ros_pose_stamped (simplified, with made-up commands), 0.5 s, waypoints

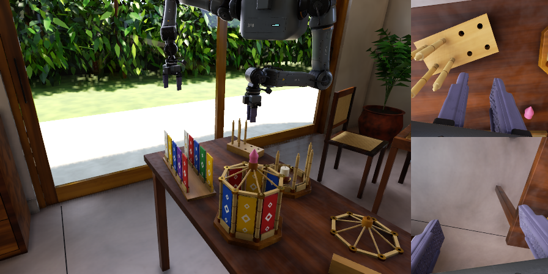R 310 -435 303, 0 0 -100, 0 100 0, 94. L 288 71 208, 0 0 -100, 64 77 0, 29. Base. Camera 1378 627 600, -74 -56 -38, -61 79 1
right_pose: {position: {x: 0.3101, y: -0.4351, z: 0.3030}, orientation: {x: 0.000, y: -1.000, z: 0.000, w: 0.000}}
right_gripper: {position: 0.0940}
left_pose: {position: {x: 0.2880, y: 0.0715, z: 0.2082}, orientation: {x: -0.339, y: -0.941, z: -0.002, w: 0.001}}
left_gripper: {position: 0.0290}
base: {forward: 0.0000, left: 0.0000, turn_left: 0.000}

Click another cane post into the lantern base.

right_pose: {position: {x: 0.3102, y: -0.4350, z: 0.3030}, orientation: {x: 0.000, y: -1.000, z: 0.000, w: 0.000}}
left_pose: {position: {x: 0.2750, y: 0.0049, z: 0.2016}, orientation: {x: -0.384, y: -0.923, z: 0.001, w: 0.000}}
